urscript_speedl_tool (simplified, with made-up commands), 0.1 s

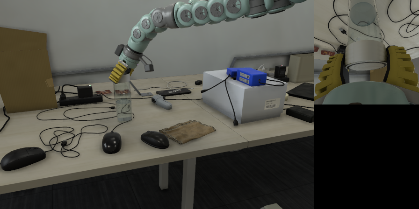R -135 263 1006, -47 86 20, -39 0 -92, 60. Camera 437, 0 35 94, 100 0 0

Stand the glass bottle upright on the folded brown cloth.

speedl(in_tool([0.000, 0.000, 0.000, 0.00, 0.00, 0.00]), a=5)
rq_move(113)
